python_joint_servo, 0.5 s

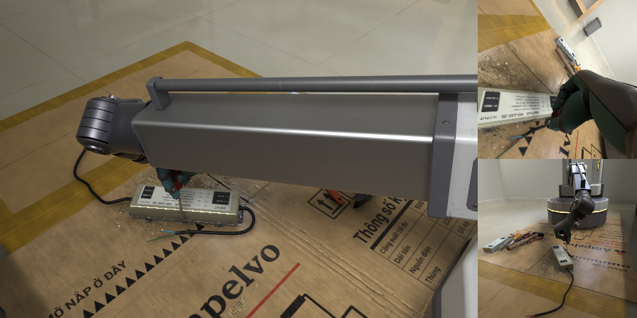R joints -19 75 318 -34 -97 106, 758 131 111, -19 -4 -98, 3 -100 4, 6, tips 12 14 124, 19 33 102, 4 36 101, -10 23 76, -17 29 64. Torso joints 10. Camera 325 434 655, 51 -53 -68, -72 -69 0
arm.servo_j([-0.331, 1.311, 0.318, -0.593, -1.702, 1.851])
arm.gripper.move(0.006)
arm.move_thumb(0.012, 0.014, 0.124)
arm.move_index(0.019, 0.033, 0.102)
arm.move_middle(0.004, 0.036, 0.101)
arm.move_ring(-0.010, 0.023, 0.076)
arm.move_little(-0.017, 0.029, 0.064)
torso.move(0.010)

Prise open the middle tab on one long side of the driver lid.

arm.servo_j([-0.366, 1.299, 0.281, -0.727, -1.509, 1.699])
arm.gripper.move(0.000)
arm.move_thumb(0.020, 0.046, 0.117)
arm.move_index(0.018, 0.028, 0.098)
arm.move_middle(0.003, 0.028, 0.093)
arm.move_ring(-0.008, 0.023, 0.077)
